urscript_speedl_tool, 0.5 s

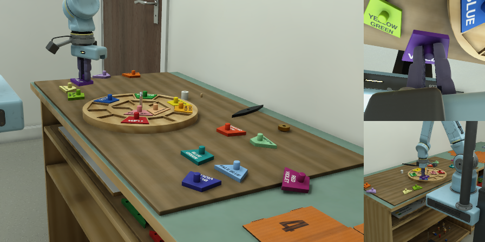R -272 272 1232, 0 100 1, 82 0 -57, 11. Base. Camera 1126, 1 31 95, 100 -4 0

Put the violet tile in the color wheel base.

speedl(in_tool([-0.101, 0.203, 0.002, 0.01, 0.00, 0.09]), a=5)
rq_move(254)
set_base([0.000, 0.000, 0.000])
